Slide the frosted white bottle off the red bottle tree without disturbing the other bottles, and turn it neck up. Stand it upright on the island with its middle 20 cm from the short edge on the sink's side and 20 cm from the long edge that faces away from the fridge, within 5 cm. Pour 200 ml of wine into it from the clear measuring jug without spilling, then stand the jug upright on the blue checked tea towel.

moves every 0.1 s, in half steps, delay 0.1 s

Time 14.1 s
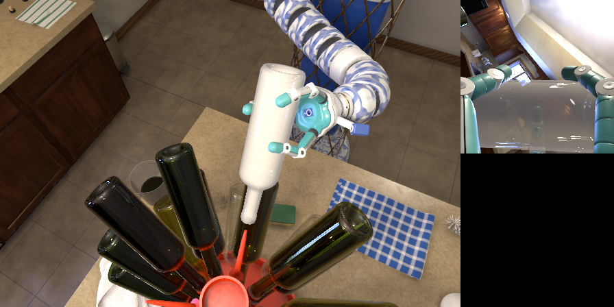C559 R513606332420459455482444581072t500457647i536521647m459524651e563659426

R525458552496528529500
R531478561502534532500
R533502569508536531500
R529526570515538531500
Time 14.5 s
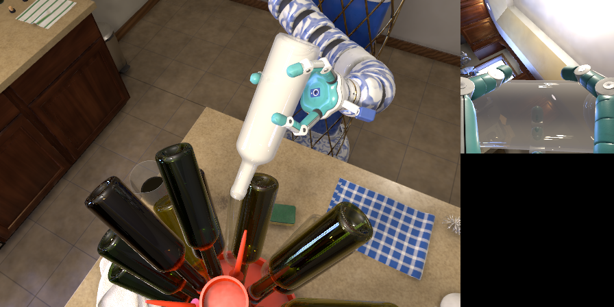C559 R516599340422448465500444583072t500457647i536521647m459524651e565661426

R524546568518538529500
R517560563522538527500
R508568558524538526500
R501578553525536526500
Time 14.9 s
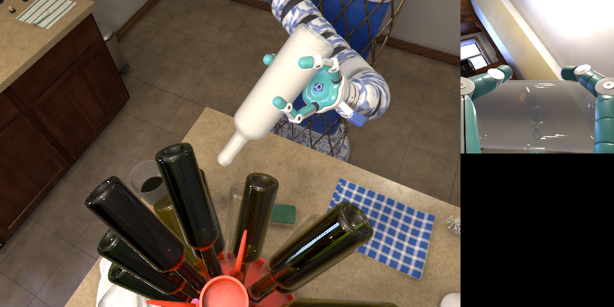C559 R520604351425438476526439575072t500457646i536521647m459524651e569672430

R496582548527536525500
R490586545529536524500
R487586544531536523500
R482586542531534523500
